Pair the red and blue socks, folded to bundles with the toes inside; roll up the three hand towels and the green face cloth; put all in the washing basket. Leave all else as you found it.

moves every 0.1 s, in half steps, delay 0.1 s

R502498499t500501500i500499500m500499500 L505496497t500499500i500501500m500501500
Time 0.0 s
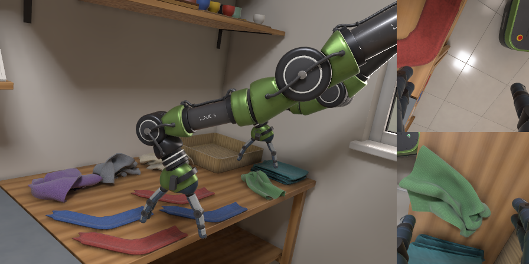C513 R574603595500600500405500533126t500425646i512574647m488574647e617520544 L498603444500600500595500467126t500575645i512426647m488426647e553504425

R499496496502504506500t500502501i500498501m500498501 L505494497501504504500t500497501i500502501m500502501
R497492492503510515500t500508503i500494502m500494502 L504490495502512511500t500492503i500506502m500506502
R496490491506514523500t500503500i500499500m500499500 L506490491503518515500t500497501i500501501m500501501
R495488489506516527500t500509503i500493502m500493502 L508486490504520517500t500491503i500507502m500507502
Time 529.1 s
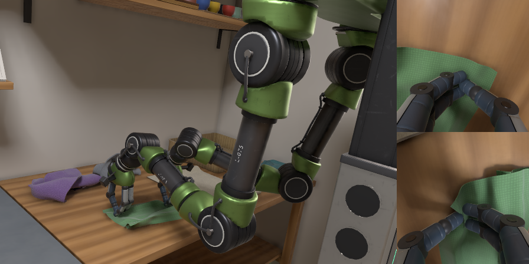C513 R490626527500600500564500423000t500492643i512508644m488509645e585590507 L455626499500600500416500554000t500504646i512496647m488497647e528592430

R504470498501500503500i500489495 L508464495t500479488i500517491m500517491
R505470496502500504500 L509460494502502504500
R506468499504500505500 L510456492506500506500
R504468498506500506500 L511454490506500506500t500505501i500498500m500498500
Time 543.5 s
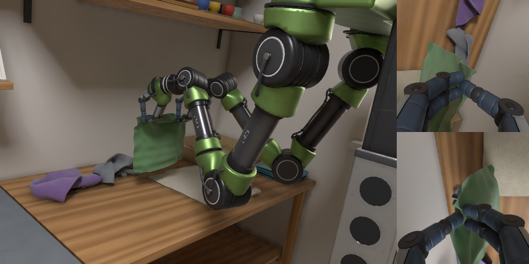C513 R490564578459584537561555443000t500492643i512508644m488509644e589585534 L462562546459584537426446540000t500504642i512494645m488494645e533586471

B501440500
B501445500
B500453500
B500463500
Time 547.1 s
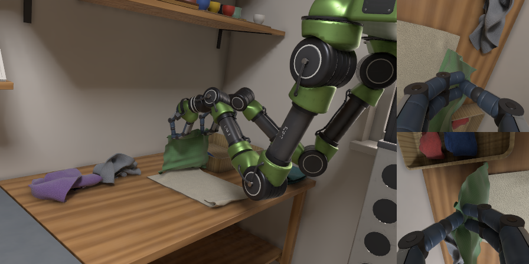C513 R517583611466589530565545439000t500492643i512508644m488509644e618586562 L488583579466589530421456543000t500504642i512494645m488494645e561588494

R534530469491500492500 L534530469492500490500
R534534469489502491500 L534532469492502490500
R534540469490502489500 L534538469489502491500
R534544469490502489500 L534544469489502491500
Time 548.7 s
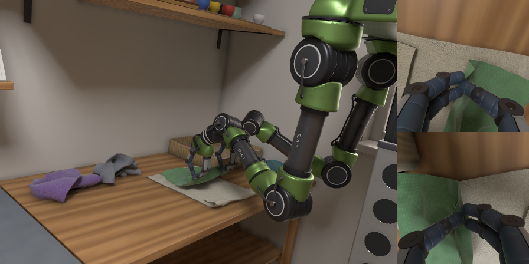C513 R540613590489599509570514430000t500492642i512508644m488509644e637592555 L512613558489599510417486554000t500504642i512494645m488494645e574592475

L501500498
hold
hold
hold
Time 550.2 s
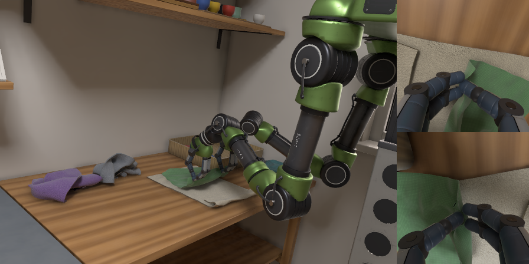C513 R540614590493600506570510430000t500492642i512508644m488509645e634591556 L511614558493600506417491555000t500504642i512494645m488494645e572592478

R478512519481500478500 L477514521481500478500
R480514520481500478500 L478514519481500478500
R481516519481500478500 L478516519481500478500
R481518519482500479500 L477518521482500479500
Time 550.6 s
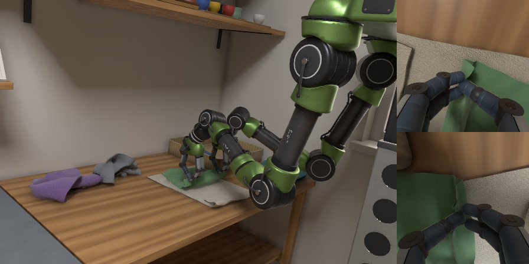C513 R536617593506600495571492430000t500492642i512508644m488509645e623588561 L507617562506600494417508555000t500504642i512494645m488494645e564590489

R480520516483500482500 L478520519482500479500
R482520517483500482500 L481520519483500482500
R483520515485500483500 L482520517485500483500
R487518513486500484500 L485518516486500484500
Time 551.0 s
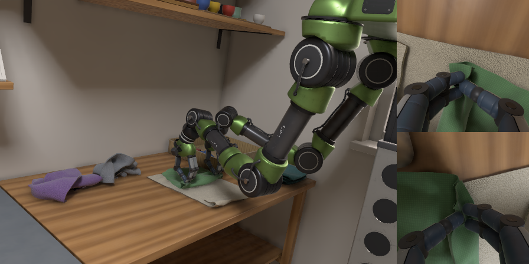C513 R532621596518597484568476431000t500492642i512508644m488509645e613584566 L503621565518597483419525553000t500504642i512494645m488494645e557586498

R493512507490500489500 L489512510490500489500
R498506503
hold
Ri500488495
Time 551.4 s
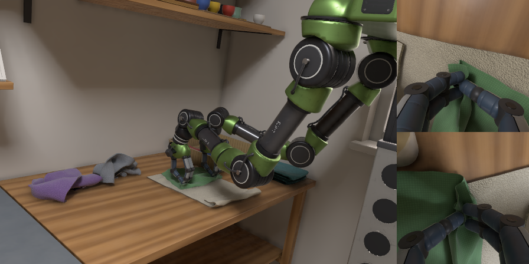C513 R531623598526594477566466433000t500492642i512508644m488509645e608581569 L501623567526594477421534551000t500504642i512494645m488494645e552583504

hold
hold
R499500502498500499500t500514493 L495500504
R497502505497500498500 L492502509498500499500
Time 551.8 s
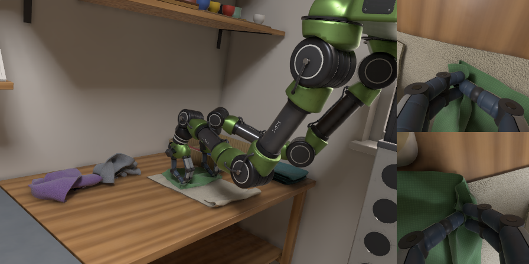C513 R531623598526594477566466433000t500492642i512508645m488509645e608581569 L501623567525594477421534551000t500504642i512494645m488494645e552583504

R494502506497500498500 L487502513498498496500
R493502507497502498500 L487504513498498496500
R495502504 L490502508
L496500502498500499500
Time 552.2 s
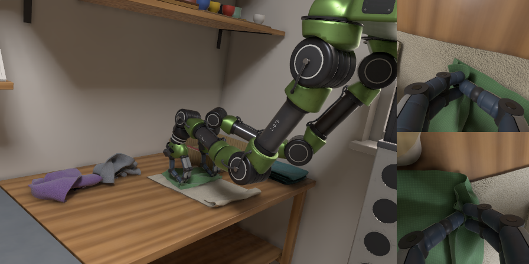C513 R530624599527593475566464434000t500493642i512508645m488509645e606579570 L499624569527593476421536550000t500504642i512494645m488494645e550581506

L500498500
hold
hold
hold
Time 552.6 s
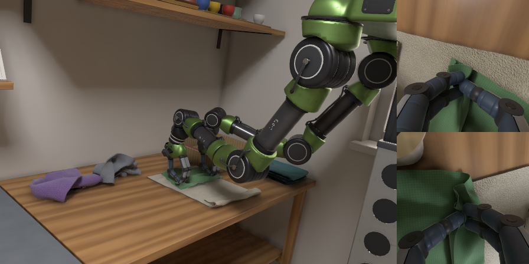C513 R529624599527593475565463434000t500493642i512508645m488509645e605579570 L499624570528593475422537550000t500504642i512494645m488494645e549581507

R502498501 L502498501i500512494
Rt500509496i500493497m500492497 Lt500492496i500507497m500507497
R499496502500498500500t500499500i500501500m500501500 L502496501t500503501i500498500m500498500
R499496502t500490503i500508502m500507502 L500494500t500510503i500493502m500493502
R499494502t500488503i500510502m500509502 L500492500t500515503i500488501m500488501
R499492502 L500492500t500510502i500492501m500492501
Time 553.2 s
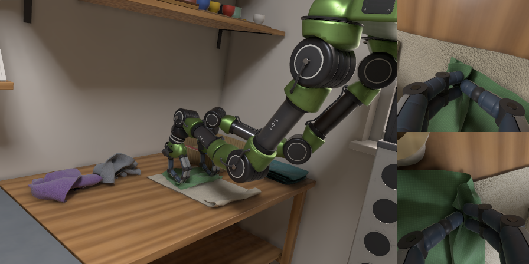C513 R529624600527593475566463434003t500490643i512510645m488510645e605579571 L499624570528593475422537550000t500507643i512492645m488492645e549580507

R499486502502500501500t500494501i500506501m500506501 L500486500502500504500t500509501i500492501m500492501
R500480500505500503500t500496500i500504500m500504500 L502480501506500506500t500504500
R502474501507500507500t500497500i500504500m500504500 L503474499507500507500t500505500i500495500m500495500
R504470498508500510500t500497500i500504500m500504500 L504470498508500510500i500496500m500496500
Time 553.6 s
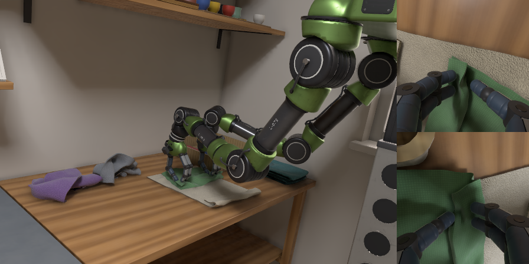C513 R529622600527593476566464434022t500480645i512519647m488519647e605579571 L498622570526594476421535550021t500520645i512482647m488482647e549581507

R505464496511500512500 L506466494511500512500t500503500
R508462491513500513500t500497500i500503500m500503500 L510462492512500515500t500503500i500496500m500496500
R511458490514500516500 L512458489514500516500
R512460489514500516500 L512458489514500516500i500498500m500498500
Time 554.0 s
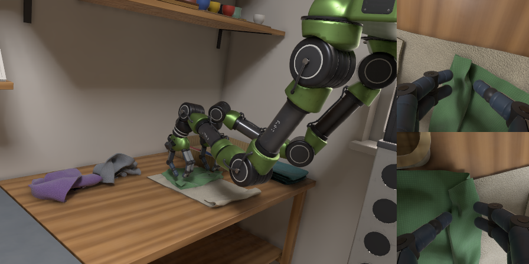C513 R529616600521596482568473432029t500477646i512523647m488523647e608581569 L499616570520596482419526552028t500523645i512478647m488478647e552583504

R510470492510500511500 L511470490510500511500
R508484495506500506500
R503494499
hold
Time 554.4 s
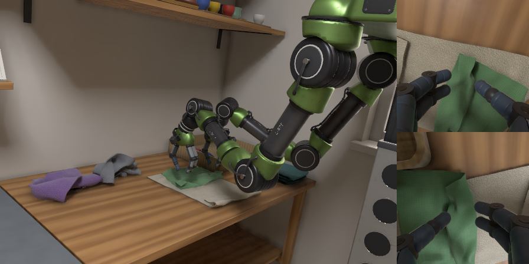C513 R530611599514598488570482430032t500475645i512524647m488524647e612583566 L500611569513598488417517554031t500525645i512476647m488476647e555585501

hold
hold
R532494475504500505500t500499500i500501500m500501500 L529494473504502505500t500502500i500499500m500499500
R563492450508500510500t500497500i500503500m500503500 L555492447509504508500t500503500i500497500m500497500
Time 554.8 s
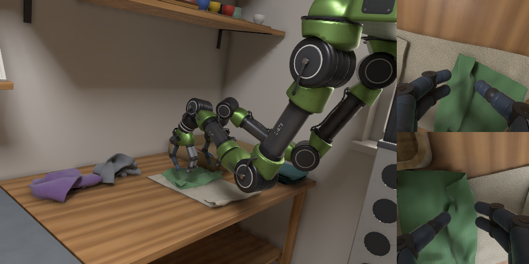C513 R530611599513598488570483430032t500475645i512524647m488524647e612583566 L500611569513598488417517554031t500525645i512476647m488476647e555585501

R586492432511500512500 L575492427511506512500
R593492429511500512500 L579492420511506512500t500502500
R591500432509500508500t500499500 L577500423509506508500
R587510434506500506500t500499500i500501500m500501500 L573510426507506504500t500501500i500499500m500499500
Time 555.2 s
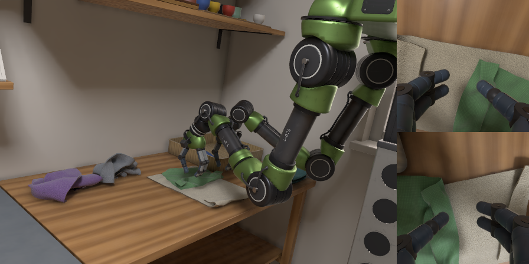C513 R542610589507600494570491430037t500472646i512527647m488526647e626589559 L510610558506600494418509557037t500528645i512474647m488474647e565590488

R586520436502500504500m500501500 L571518429505506503500i500499500m500499500
R581522440502500504500 L567520431502506504500
R558514457 L550514451
L526508474502502501500
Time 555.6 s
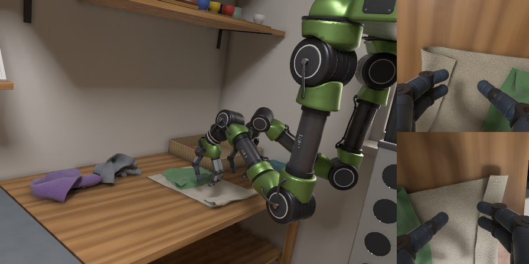C513 R557612578503600497571496429039t500472646i512527647m488527647e645592554 L523612546503600497420504560039t500528645i512473647m488473647e577593471

R509502494
hold
L500500500
hold
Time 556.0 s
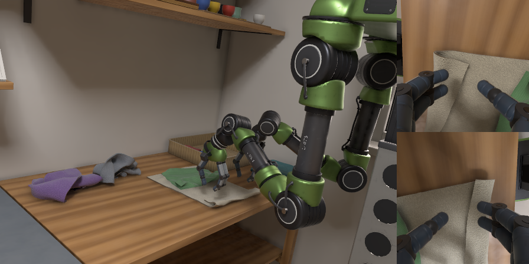C513 R560613576502600498571497429039t500472646i512527647m488527647e649593553 L526613543502600498421503561039t500528645i512473647m488473647e580592466

R511506490503500502500t500502499i500498499m500498499 L511506490502500504500
R524520477509502508500t500506499i500495499m500495499 L524520477506500509500
R533534467513504513500t500505500i500495500m500495500 L535534468510502514500t500499500i500501500m500501500
R538538463515504517500t500501500i500499500m500499500 L540538464514502516500
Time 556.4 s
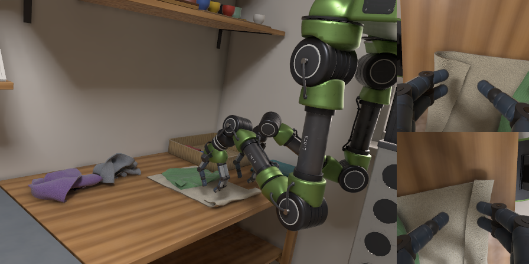C513 R561615574501600499571499429035t500473645i512526646m488526646e652593553 L527615542501600499420501561039t500529645i512473647m488473647e581592463

R535536468512502515500t500505499i500495499m500495499 L535536468512502515500
R526532478t500501500i500499500m500499500 L524532477
R516530486502500504500t500505499i500496499m500496499 L513530487
R507528493t500509497i500493498m500493498 L507528493
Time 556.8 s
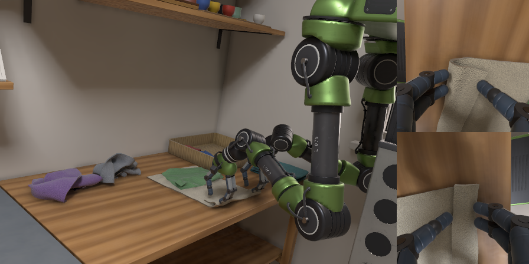C513 R567621569493600507569510428026t500478644i512521646m488521646e666591553 L533621536492600506421490561037t500528645i512473647m488473647e588589448

R505522496t500501500i500499500m500499500 L505520496
Rt500496501i500503501m500503501 L504510498
Rt500494503
hold
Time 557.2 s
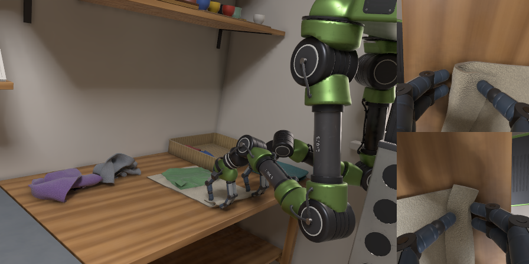C513 R568625568493599507569510428021t500481644i512519645m488519646e668591553 L533625536492599506421490561037t500528645i512473647m488473647e589588446

Rt500498501
hold
hold
L501500498
R500500500 L501502498
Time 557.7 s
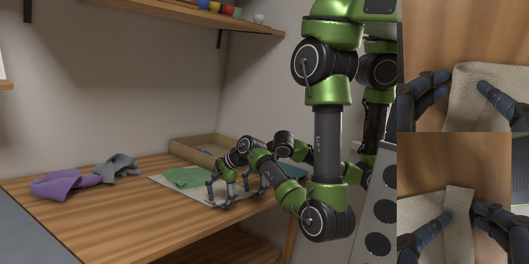C513 R568625568493599507569510428028t500477646i512522646m488522646e668591553 L533625535492600506421490561037t500528645i512473647m488473647e589588446

R500504500t500502500i500498501m500499501 L500504500t500498500i500502500m500502500
R500506500t500504499i500499500m500499500 L500506500t500497499i500503499m500503499
R501506498t500502500i500499500m500499500 L500506500t500498500i500502500m500502500
R501506498t500503499i500498499m500498499 Lt500497499i500503499m500503499
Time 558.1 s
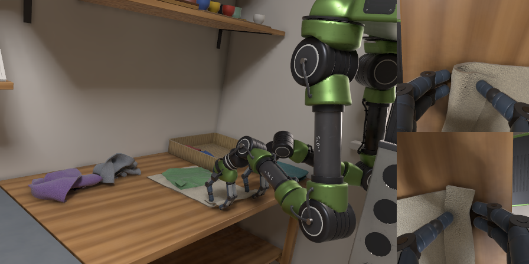C513 R568626568493599507569510428026t500478646i512521647m488522647e668591553 L533626535492599506421490561035t500526645i512475647m488475647e589588446

R501506498t500506498i500495499m500495499 L501504498t500491497i500507498m500507498
Rt500501500i500500501m500500501 L501504498t500484495i500512497m500512497
Rt500504499i500498499m500498499 L501504498t500485495i500511497m500511497
Rt500507498i500495498m500495498 Lt500491498
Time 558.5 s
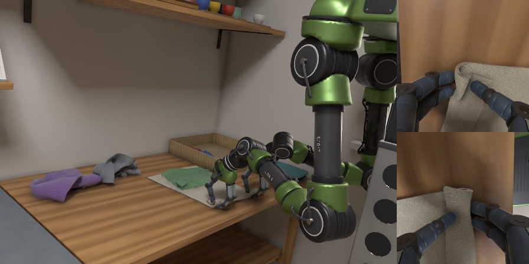C513 R568626568493599507569510428019t500482644i512518646m488519646e668591553 L533626535492599506421490561020t500519643i512481645m488481645e590588445

R500504500 L502502501t500498501i500503500m500503500
Rt500504499i500497500m500497500 L502502501t500502502i500499501m500500501
R502504501t500501500 L500504500t500503503i500498502m500499502
Rt500499501i500501501m500500501 L500504500t500504502
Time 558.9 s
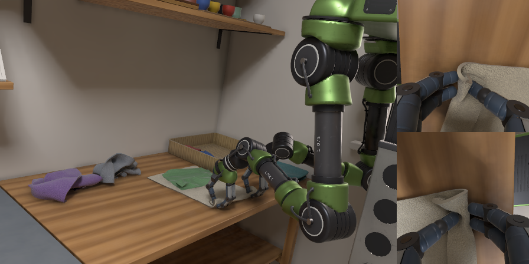C513 R568627568492599507569510428012t500486643i512515645m488516645e668591553 L533627535492599506421490561009t500512642i512486644m488485645e589588445

Lt500504502
R500504500t500498501m500501500 Lt500504502i500499501
R500506500i500501500 L500506500t500504502m500499500
Rt500498501
Lt500504502
Rt500501500i500499500m500498500 L500504500t500505502i500498500
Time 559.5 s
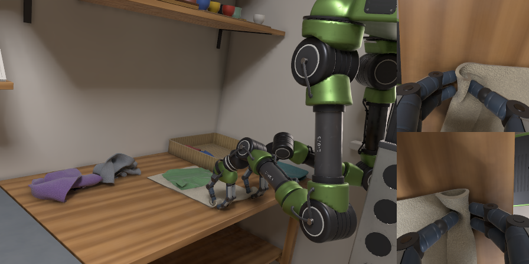C513 R568627568492599507569511428013t500486644i512516646m488517646e668591553 L533627535492599507421490561012t500514643i512485646m488484646e590588445

Rt500502500i500498500 Lt500506503i500497501m500498501
Lt500508503i500495501m500496501
L499506502t500508502
Rt500501501 Lt500508502i500496501
L500506500t500506502i500498501m500499501
R502504501t500504499i500496499m500496499
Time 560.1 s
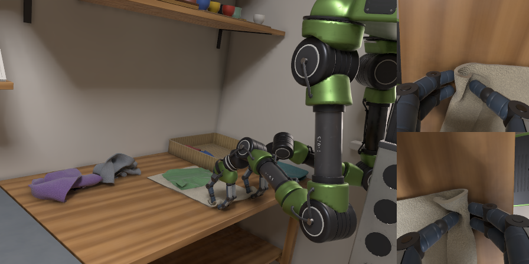C513 R568627568492599507569511428012t500486644i512515646m488516646e668591553 L533626536492599507422489561019t500518644i512482646m488481646e589588445

L500504500t500499500i500502500m500502500
Lt500495499i500505499m500505499
R500506500 Lt500494498i500505498m500505498
Rt500507497i500494498m500494498 Lt500490496i500508497m500508497
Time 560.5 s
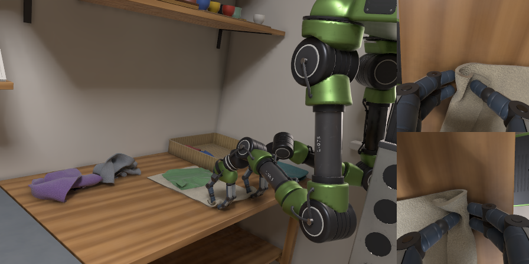C513 R568626568492599507569511428010t500487644i512514646m488515646e668591553 L533626536492599507422490561018t500518644i512483646m488483646e589588445

Rt500510496i500492497m500491497 L501506498t500488496i500509497m500508497
Rt500516493i500487495m500487495 Lt500485494i500511496m500511496
Ri500487495m500487495
Rm500489496
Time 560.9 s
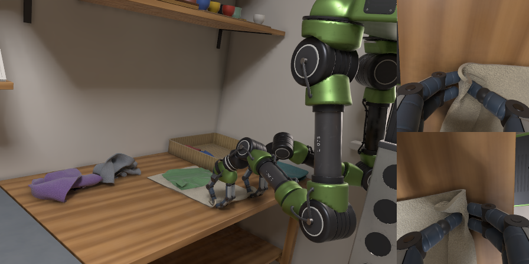C513 R568627568492599507569510428004t500491642i512513645m488512645e668591553 L533627536492599507422490561004t500510642i512490644m488489644e589588445

Ri500487495 Li500509497m500508497
Rt500512495m500489496 Lt500487495i500510497m500510497
Rt500513494m500488495 L501506498i500510496
Ri500487495 Lt500487494i500510496
R500506500 Lt500486493i500511495m500511496
Ri500486495
R500504500 Lt500486494
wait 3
R498490503 L497492501
R494474506 L492476505
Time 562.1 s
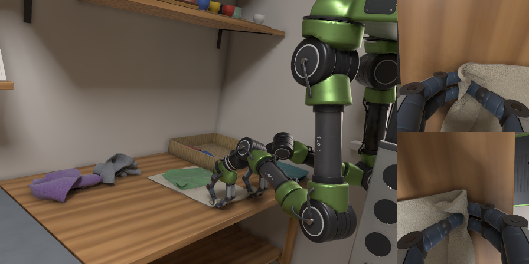C513 R568627568493599507569510428003t500492642i512512645m488512645e668591553 L533627536492599507421489561002t500510642i512491644m488490644e589588445

R489458510 L489464510
R484452514t500513494m500488495 L487456513501502498500
R478446519501500503500 L482452517502500501500t500486493m500512495
R474442526 L475448520
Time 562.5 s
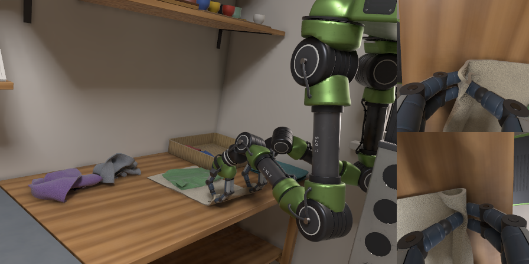C513 R566621569493599507569510428001t500492642i512511645m488511645e665592553 L532622537493600507422490561002t500509642i512491644m488490644e588589449

R469438530503500502500 L472446525
R464438534503500502500 L468446527503498502500
R461440535503500502500 L467446529
R460442536502500504500 L467448529502498504500
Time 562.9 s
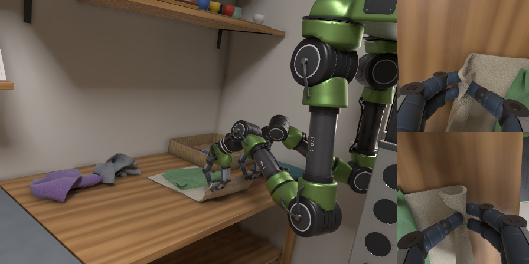C513 R561611575491599508569512428001t500493642i512511645m488511645e657592552 L527613541492599508421489561001t500509642i512491644m488490644e585591456

R460446536502500504500 L466452531502498504500
R461452539505500503500 L465456532502498504500
R459456538505498503500 L465462532503498502500
R459460538 L464464534503498502500
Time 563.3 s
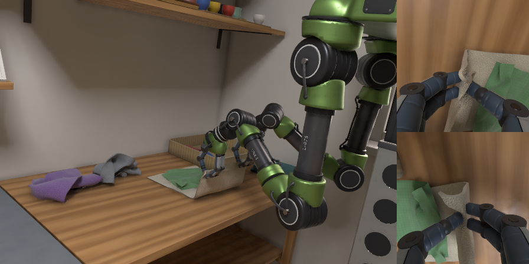C513 R554602581489599509569514429001t500493642i512511645m488511645e645592553 L521604547490599509421486560001t500509642i512491644m488490644e580592466

R458462537503498502500 L462466533502498504500
R459464538502498504500 L462466533502498504500
R461468535504498505500 L465470532502498504500
R464470534 L465472532503500502500
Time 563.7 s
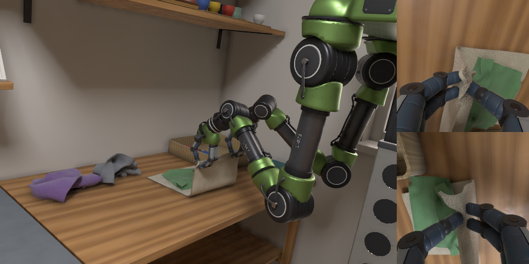C513 R546595588488599511569516430001t500493642i512511645m488511645e635591556 L514599553488599510420484558001t500509642i512491644m488490644e574592475

R465472532 L466474531502500504500
R465474532502500504500 L466474531504500505500
R465476532 L466476531
R465478532504500505500 L466476531503500502500
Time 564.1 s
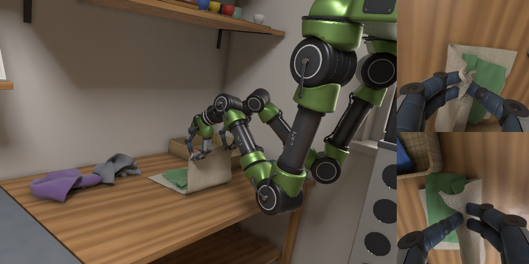C513 R540590594486598512569518430001t500493642i512511645m488511645e627589558 L508594558487598512421482558001t500509642i512491644m488490644e569591483

R465476532 L466476531503500502500
R465476532 L466474531502500504500
R465474532503500502500 L466474531504500505500
R466476531 L470476528
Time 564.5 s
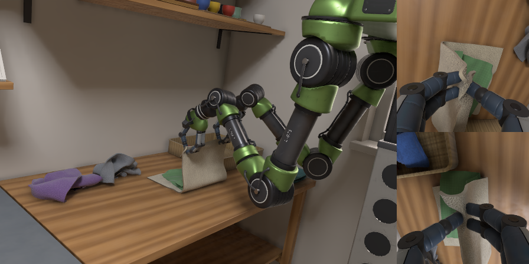C513 R533587600485598514569521431001t500493642i512511645m488511645e620587561 L502590564485598514421480558001t500509642i512491644m488490644e564590489

R477484521502500504500 L480484520
hold
L499496502
hold
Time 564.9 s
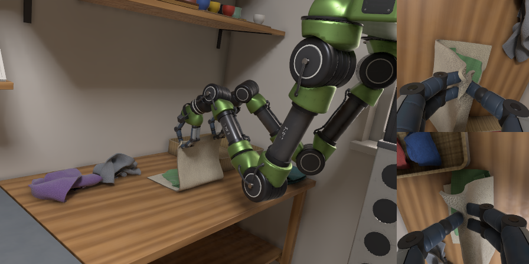C513 R528584604483597515569522431001t500492642i512511645m488511645e616585563 L497587568484598515421478557001t500509642i512491644m488490644e560588494

hold
hold
hold
hold
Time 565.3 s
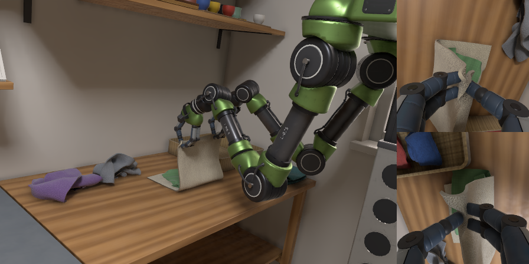C513 R528584604483597515569523431001t500492642i512511645m488511645e616585563 L497587568484598515421478557001t500509642i512491644m488490644e560588494

hold
R502496501 L500498500
R491492511 L489492510502500501500
R477486521503500502500 L478486519502500504500
R468482527 L470480528504500505500
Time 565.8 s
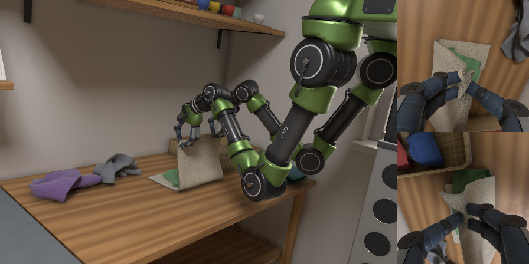C513 R527583605483597515569523431001t500492642i512511645m488511645e615585564 L496586569483597515421478557001t500509642i512491644m488490644e560588494

R466480531505500503500 L468480532504500505500i500511496
R465478532504500505500 L466478531506500506500
R468480532504500505500 L466478531506500506500
R468482532504502505500 L466480531
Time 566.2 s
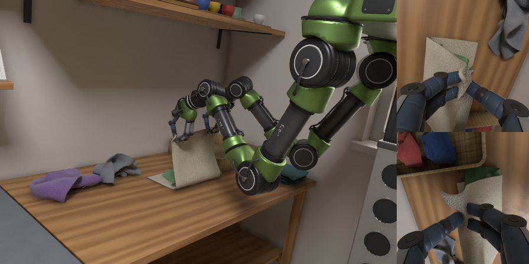C513 R522580610481597517568525432001t500492642i512511645m488511645e610582566 L491584574481597517422475557001t500509642i512492644m488490644e556586499

R465482532504500505500 L466482531504500505500
R464484534504500505500 L465482532504500505500
R464484534504500505500 L465484532506500506500
R465486532506500506500 L465484532
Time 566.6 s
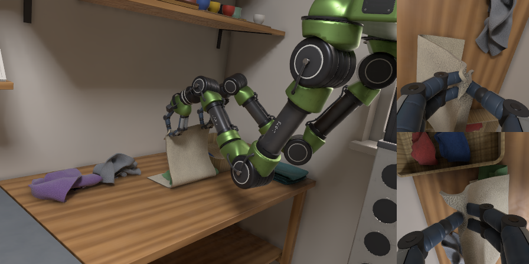C513 R514577617479596519567529432001t500492642i512511645m488511645e605579569 L484580581478596520423471556001t500509643i512492644m488490644e552583503

R466484531 L467484529504500505500
R477488521 L478488519
hold
R499498502502500501500 L499496502502500501500
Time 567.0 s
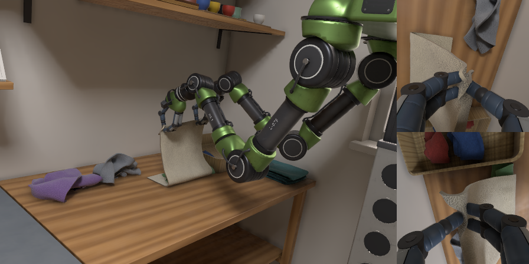C513 R509575622477595521567531433001t500492642i512511645m488511645e601576572 L478578585476595521423468556001t500509643i512492644m488490644e549580507

hold
L503498499
hold
hold
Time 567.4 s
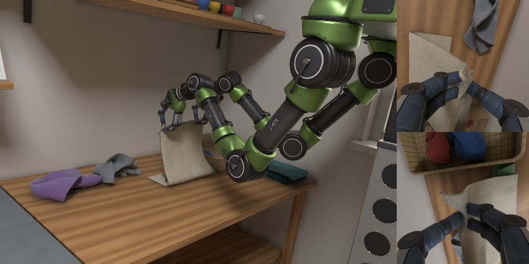C513 R509575622477595522567532433001t500492642i512511645m488511645e601576572 L478578585476595522423468555001t500509643i512492644m488490644e548580507

hold
hold
hold
hold
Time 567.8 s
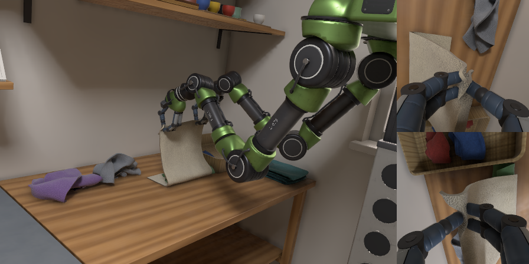C513 R509575622477595522567532433001t500492642i512511645m488511645e601576572 L478578586476595522423468555001t500509643i512492644m488490644e549580507

hold
hold
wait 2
R489492510502500504500 L489492510502500504500
R477486521504500505500 L477486521504500505500
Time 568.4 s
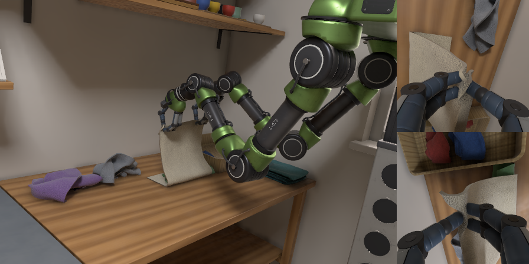C513 R509575622477595522567532433001t500492642i512511645m488511645e601576572 L478578586476595522423468555001t500509643i512492644m488490644e549580507

R469482530506500506500 L469482530506500506500
R466480531505500508500 L466480531506500506500
R466480531505500508500 L466480531506500506500
R466478531505500508500 L466480531506500506500
